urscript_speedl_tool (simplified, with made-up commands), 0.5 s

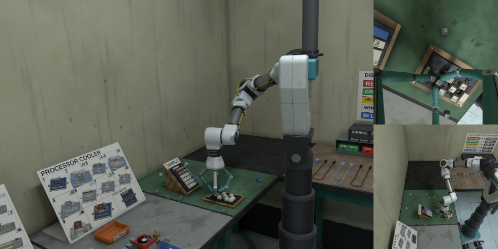R 94 717 1471, 0 100 0, 81 0 -58, 24, tips 0 -19 168, 16 9 168, -15 9 168. Base. Camera 724, -1 24 97, 100 6 0

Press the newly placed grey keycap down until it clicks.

speedl(in_tool([0.000, 0.010, -0.006, 0.00, 0.00, 0.00]), a=5)
rq_move(221)
set_thumb([0.000, 0.002, -0.001])
set_index([0.000, 0.000, 0.000])
set_middle([0.000, 0.000, 0.000])
set_base([0.000, 0.000, 0.000])
